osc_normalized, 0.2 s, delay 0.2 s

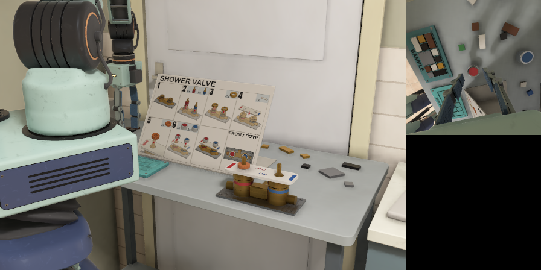R 349 464 67, -1 -1 -100, 90 43 -1, 55. Base. Camera -193 -702 450, 54 78 -31, 82 -57 -1

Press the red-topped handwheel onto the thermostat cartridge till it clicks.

[0.000, 0.000, 0.000, 0.000, 0.000, 0.000, 0.20, 0.000, 0.000, 0.000]
